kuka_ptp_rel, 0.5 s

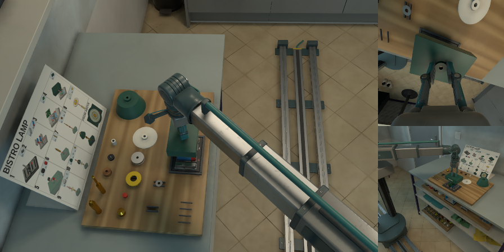R joints -48 91 150 166 0 -91 -65, 567 580 160, 1 0 -100, 92 40 1, 25. Torso joints 707. Base. Camera -57 397 1218, 52 13 -85, 12 -99 -8

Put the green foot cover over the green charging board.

PTP_REL {A1 -0.09, A2 -2.59, A3 -1.9, A4 -2.0, A5 -0.01, A6 2.62, A7 0.10}
GRIP(14.4)
